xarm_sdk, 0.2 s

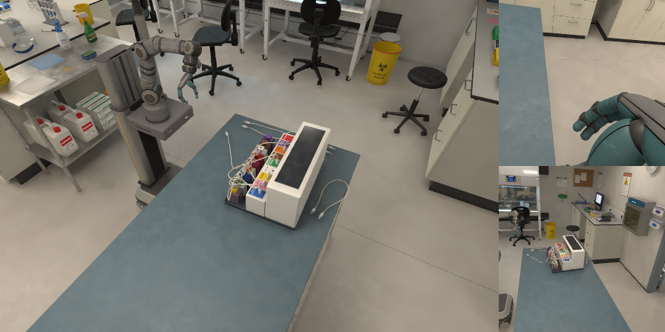R 435 -106 1191, 47 -6 -88, -61 -75 -27, 40, tips 12 13 104, 20 66 105, 5 66 106. Base. Camera 1246 -1007 1977, -34 60 -72, 88 48 -1
arm.set_servo_cartesian([435.4, -105.8, 1190.7, -163.0, -22.6, -45.8])
arm.set_gripper_position(417)
arm.move_thumb(12.3, 13.5, 104.4)
arm.move_index(20.1, 65.7, 105.3)
arm.move_middle(5.5, 65.7, 105.6)
base.move(0.0, 0.0, 0.0)

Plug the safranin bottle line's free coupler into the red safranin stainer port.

arm.set_servo_cartesian([435.9, -105.2, 1190.5, -163.1, -22.6, -45.8])
arm.set_gripper_position(420)
arm.move_thumb(12.4, 13.2, 104.4)
arm.move_index(20.0, 65.8, 105.3)
base.move(15.7, 56.0, 0.0)
